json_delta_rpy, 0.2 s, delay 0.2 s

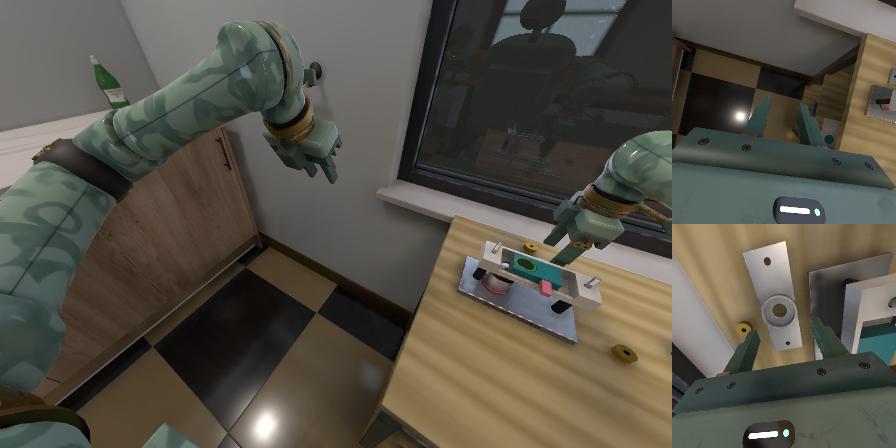R 678 -285 72, -1 4 -100, -98 17 1, 72. L 562 201 221, 50 -9 -86, -16 -99 1, 37. Base. Camera 209 31 437, 69 28 -67, 37 -93 0

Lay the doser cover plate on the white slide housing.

{"right": {"position": {"x": 1.8, "y": -5.8, "z": -19.7}, "rotation": {"roll": -0.3, "pitch": -0.6, "yaw": -0.5}}}
